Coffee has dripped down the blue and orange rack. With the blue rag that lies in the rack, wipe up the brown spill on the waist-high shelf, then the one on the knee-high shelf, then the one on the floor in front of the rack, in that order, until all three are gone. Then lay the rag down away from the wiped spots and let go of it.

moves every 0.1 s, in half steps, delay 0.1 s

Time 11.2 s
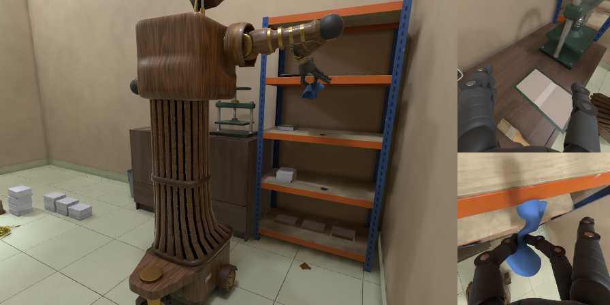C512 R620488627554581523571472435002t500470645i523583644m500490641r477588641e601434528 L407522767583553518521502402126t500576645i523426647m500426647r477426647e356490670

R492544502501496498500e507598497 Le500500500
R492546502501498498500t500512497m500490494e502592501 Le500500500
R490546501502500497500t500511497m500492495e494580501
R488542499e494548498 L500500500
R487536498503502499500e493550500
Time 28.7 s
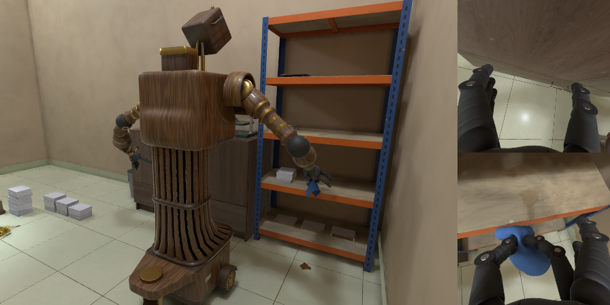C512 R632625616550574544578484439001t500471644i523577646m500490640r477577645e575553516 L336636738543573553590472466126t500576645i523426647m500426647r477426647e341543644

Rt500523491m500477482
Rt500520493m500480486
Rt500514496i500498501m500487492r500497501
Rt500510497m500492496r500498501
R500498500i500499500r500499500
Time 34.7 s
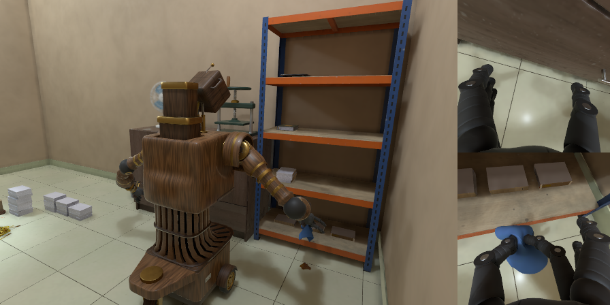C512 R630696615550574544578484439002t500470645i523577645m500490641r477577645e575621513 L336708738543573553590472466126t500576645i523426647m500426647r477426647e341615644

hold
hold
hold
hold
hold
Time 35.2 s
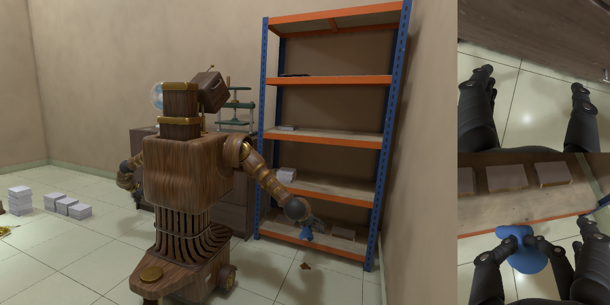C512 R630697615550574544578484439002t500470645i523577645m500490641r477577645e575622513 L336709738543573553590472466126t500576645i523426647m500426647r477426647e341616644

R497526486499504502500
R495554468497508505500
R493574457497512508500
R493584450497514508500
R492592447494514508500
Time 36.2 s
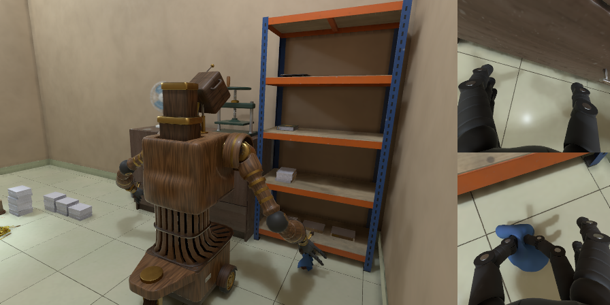C512 R628736594548582531567489427002t500470645i523577645m500490641r477577645e558639518 L336709738543573553590472466126t500576645i523426647m500426647r477426647e341616644

R498578496t500518494m500483488
R493564510t500521493m500480485
R476540525t500524492m500477482
R456518533t500522492m500478483
R448506523t500519493m500481486
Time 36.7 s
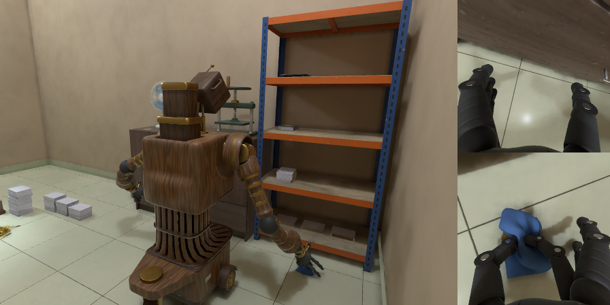C512 R624753596548582532567489427001t500471644i523577645m500490641r477577645e551650531 L336709738543573553590472466126t500576645i523426647m500426647r477426647e341616644

R455504506t500520493m500480485
R491504482t500523492m500477482
R528504466t500525490m500474478
R555504464
R569502476
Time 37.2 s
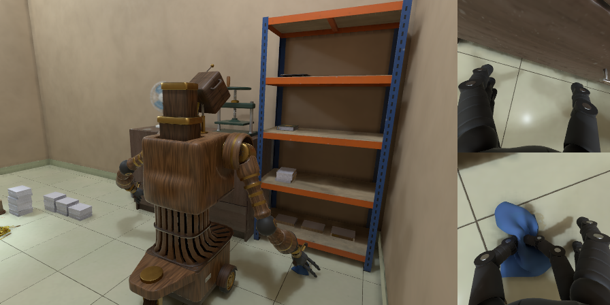C512 R622753595548582532567489427001t500471644i523577645m500490641r477577645e548650529 L336709738543573553590472466126t500576645i523426647m500426647r477426647e341616644

R558502500m500475479
R535502523
R500502540
R468502548
R448502542
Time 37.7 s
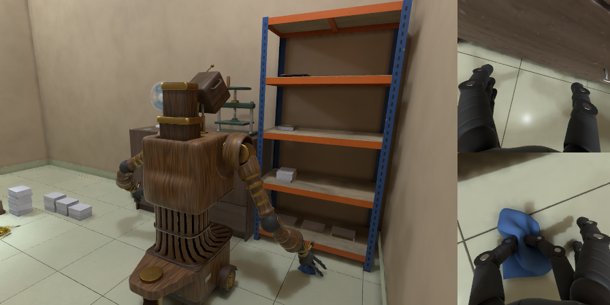C512 R629753599548582532567489427001t500472644i523577645m500490641r477577645e554650536 L336709738543573553590472466126t500576645i523426647m500426647r477426647e341616644

R443502527
R467502500
R498504474
R535504466
R560502468
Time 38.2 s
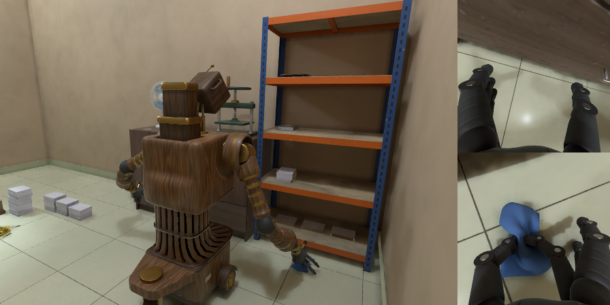C512 R622753601548582532567489427001t500471644i523577645m500490640r477577645e548652534 L336709738543573553590472466126t500576645i523426647m500426647r477426647e341616644

R567502482
R557502504
R524502528
R489502546
R461502548
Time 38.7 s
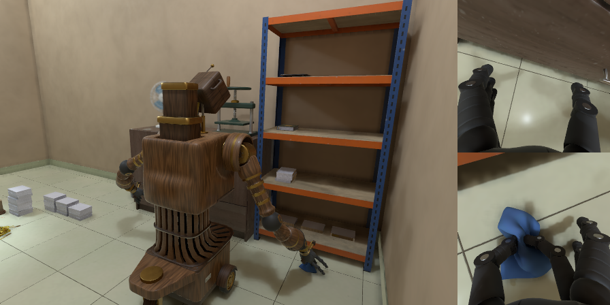C512 R633753603548582532567489427001t500471644i523577645m500490640r477577645e556651540 L336709738543573553590472466126t500576645i523426647m500426647r477426647e341616644

R445502540
R450502515
R469502492
R509504472
R546504463
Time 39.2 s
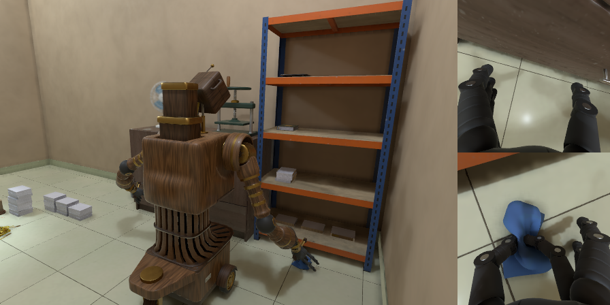C512 R623753608548582532567489427001t500471644i523577645m500490640r477577645e549654540 L336709738543573553590472466126t500576645i523426647m500426647r477426647e341616644

R566502469
R563502482
R521502487
R476502486
R446500488
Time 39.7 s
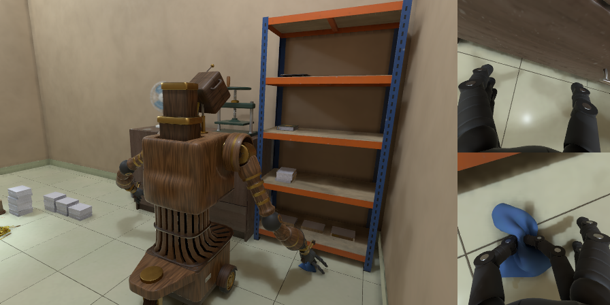C512 R632753602548582532567489427001t500471644i523577645m500490640r477577645e554651539 L336709738543573553590472466126t500576645i523426647m500426647r477426647e341616644

R432494493
R434474509
R442452526500498500500
R455432542501490498500t500523492m500478482
R463422552501482498500t500525491m500475479
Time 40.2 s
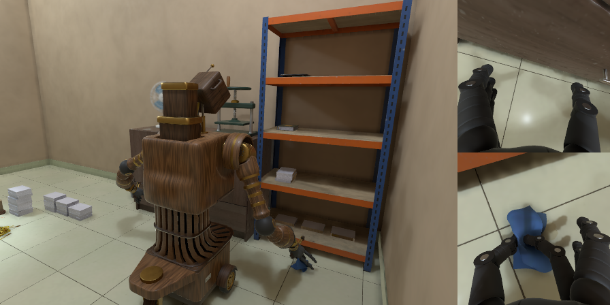C512 R616746605548582532568488428001t500471644i523577645m500490640r477577645e546651530 L336709738543573553590472466126t500576645i523426647m500426647r477426647e341616644

R468418556503478499500
R470416557504476498500
R471414558504476498500
R472418556504476498500
R476432547503480499500
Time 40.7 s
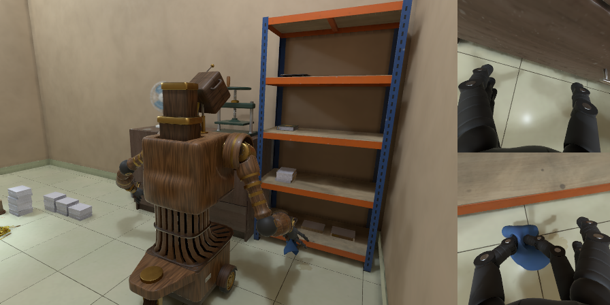C512 R607722621542580544582488444001t500471644i523577645m500490640r477577645e547648523 L336709738543573553590472466126t500576645i523426647m500426647r477426647e341616644

R483448537503486499500t500523492m500477482
R491472521503492499500t500517495i500498501m500484490r500498501
R497492505500496500500t500511498i500497501m500492496r500497501
Rt500510498i500499501r500499500
Rt500511497i500501500r500501500
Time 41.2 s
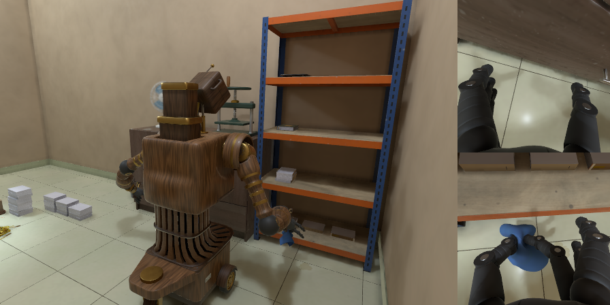C512 R604713628538579548587488452002t500470645i523575646m500490641r477575646e550647523 L336709738543573553590472466126t500576645i523426647m500426647r477426647e341616644

Rm500492495r500502499
hold
Ri500501499
Rr500501500
hold
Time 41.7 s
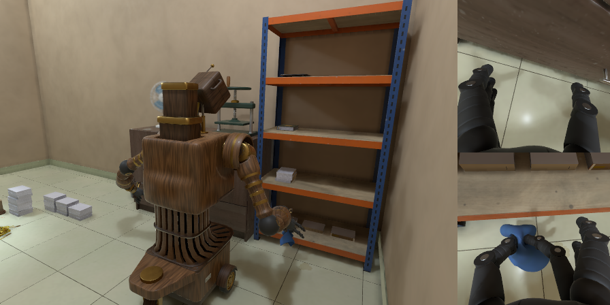C512 R604713628538579549587488452002t500470645i523577646m500490641r477577645e550646523 L336709738543573553590472466126t500576645i523426647m500426647r477426647e341616644

hold
hold
hold
hold
hold
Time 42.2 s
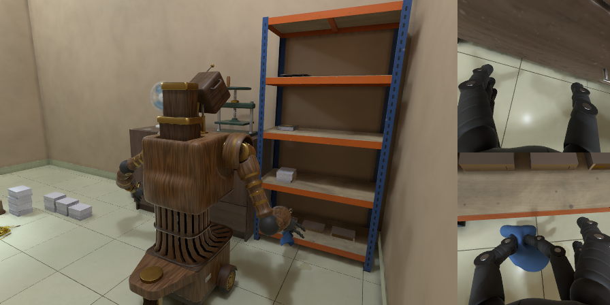C512 R604713628538579549587488452002t500470645i523577645m500490641r477578645e550646523 L336709738543573553590472466126t500576645i523426647m500426647r477426647e341616644

hold
hold
hold
hold
hold
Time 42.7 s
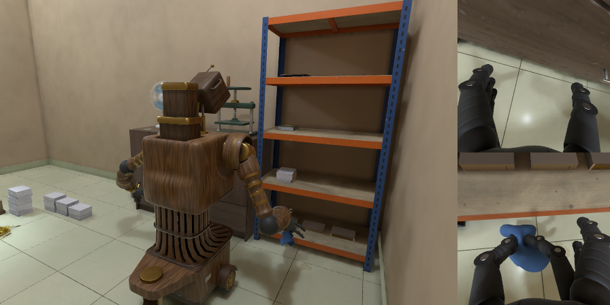C512 R604713628538579549587488452002t500470645i523577645m500490641r477578645e550646523 L336709738543573553590472466126t500576645i523426647m500426647r477426647e341616644

hold
hold
hold
hold
hold
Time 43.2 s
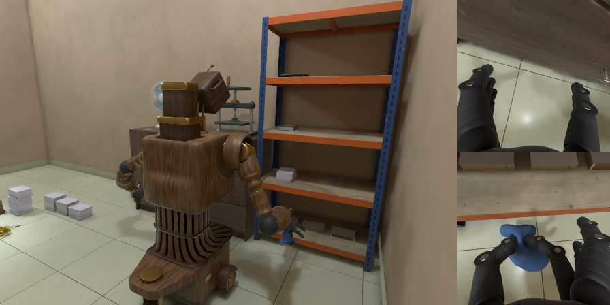C512 R604713628538579549587488452002t500470645i523577645m500490641r477578645e550646523 L336709738543573553590472466126t500576645i523426647m500426647r477426647e341616644

hold
R502498530503500499500
R502496562504502498500
R501492585504504498500
R502492598504504498500
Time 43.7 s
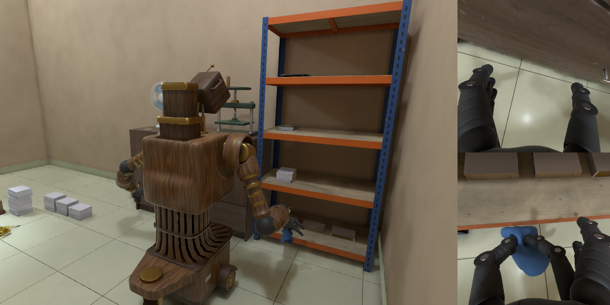C512 R604712640539577550586489450002t500470645i523577645m500490641r477578645e545653534 L336709738543573553590472466126t500576645i523426647m500426647r477426647e341616644

R502492605505504496500t500513497m500490494
R501496604505502496500
R500510594504502498500t500516495m500486491
R501528582t500518494m500483488
R499540567t500521493m500480485
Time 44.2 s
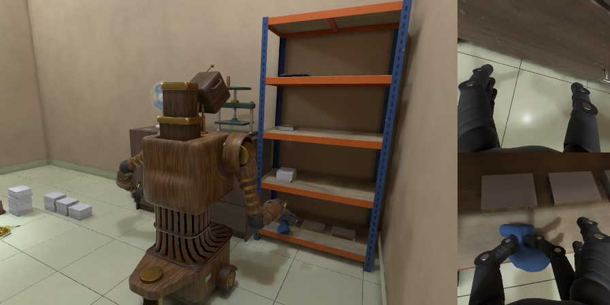C512 R605715667542575551584488448001t500471645i523577645m500490641r477578645e539659563 L336709738543573553590472466126t500576645i523426647m500426647r477426647e341616644

R499544552t500524491m500477481
R501542539t500526490m500474478
R501534527
R501520513
Rt500523491m500477482
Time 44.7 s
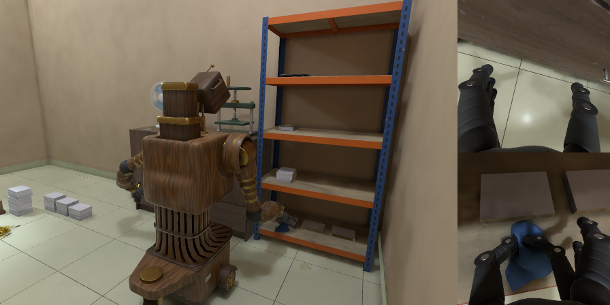C512 R605724677542575551584488448001t500471644i523577645m500490641r477578645e538659575 L336709738543573553590472466126t500576645i523426647m500426647r477426647e341616644

Rt500517495i500498501m500484489r500498501
Rt500510497i500497502m500492495r500497501
Ri500498501m500493496r500498500
Rt500504499i500506497m500506502r500506497
Rt500492500i500517491m500533507r500514493
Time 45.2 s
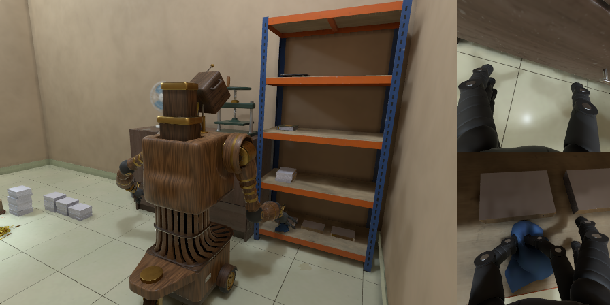C512 R605725677542575552584488448003t500471644i523577646m500492641r477576645e538658575 L336709738543573553590472466126t500576645i523426647m500426647r477426647e341616644

Rt500484501i500524486m500550506r500519489
Rt500483501i500519487m500544503r500515491
Ri500512491m500527499r500513491
Rr500509493
Rr500506495
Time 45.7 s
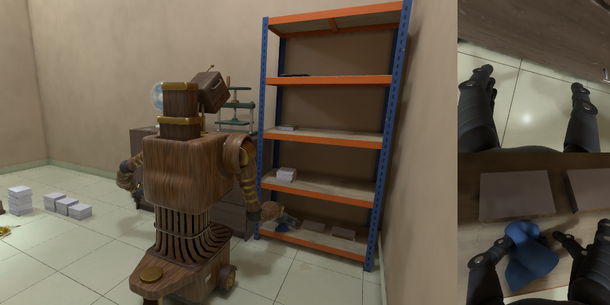C512 R605725677542575551584488448068t500456645i523601630m500541647r477598633e538658575 L336709738543573553590472466126t500576645i523426647m500426647r477426647e341616644

R498496499
R493474488
R489452476
R482440462
R475440447
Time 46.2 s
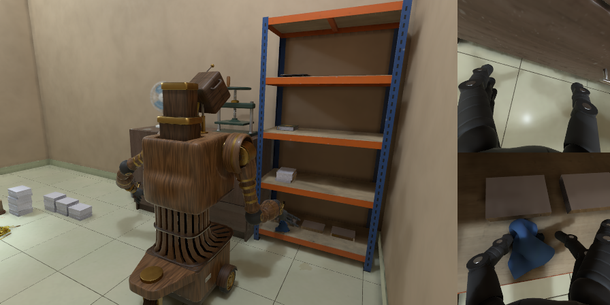C512 R603717673542575552584488448072t500454645i523603629m500544647r477602630e537659571 L336709738543573553590472466126t500576645i523426647m500426647r477426647e341616644

R470446430
R465452419
R464456414
R464458416
R470466430
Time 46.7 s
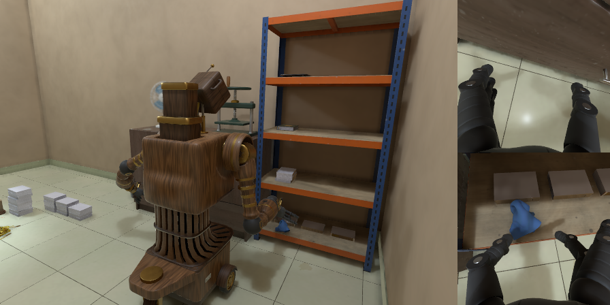C512 R594703652542575551584488448072t500454645i523603629m500544647r477602630e533659547 L336709738543573553590472466126t500576645i523426647m500426647r477426647e341616644

R478474447
R490486472
hold
R500500500
hold
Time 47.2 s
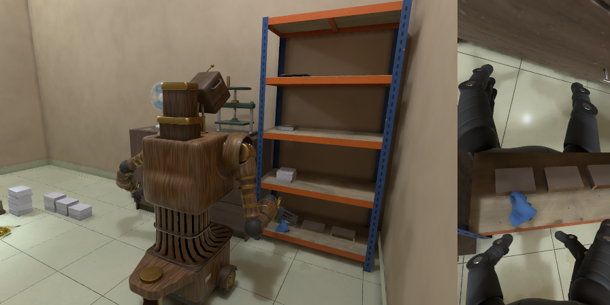C512 R590699642542575552584489448072t500454645i523603629m500544647r477602630e533655532 L336709738543573553590472466126t500576645i523426647m500426647r477426647e341616644

hold
hold
hold
hold
hold
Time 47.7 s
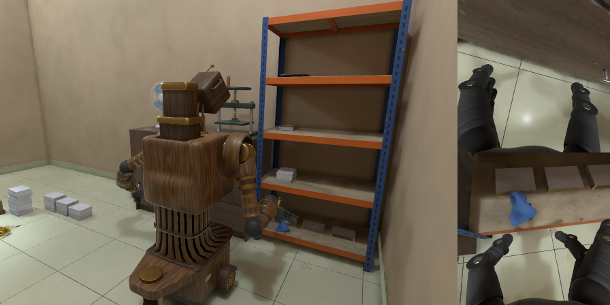C512 R590699642542575551584488448072t500454645i523603629m500544647r477602630e533655533 L336709738543573553590472466126t500576645i523426647m500426647r477426647e341616644

hold
hold
hold
hold
hold
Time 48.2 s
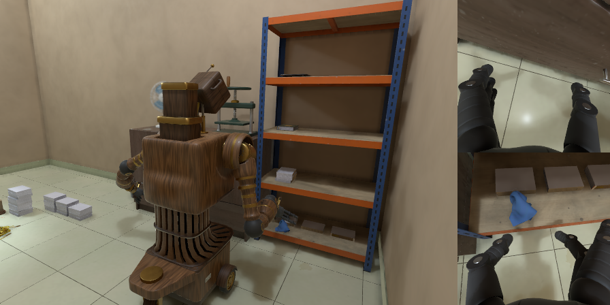C512 R590699642542575551584488448072t500454645i523603629m500544647r477602630e533655533 L336709738543573553590472466126t500576645i523426647m500426647r477426647e341616644

hold
hold
hold
hold
hold
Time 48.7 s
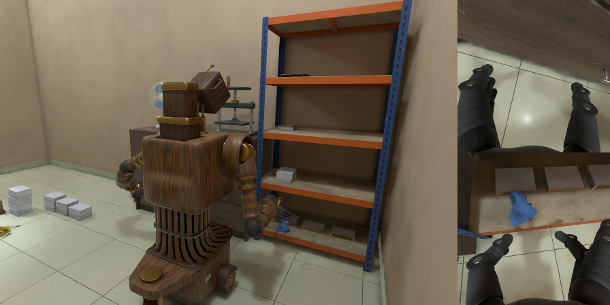C512 R590699642542575551584488448072t500454645i523603629m500544647r477602630e533655533 L336709738543573553590472466126t500576645i523426647m500426647r477426647e341616644

done
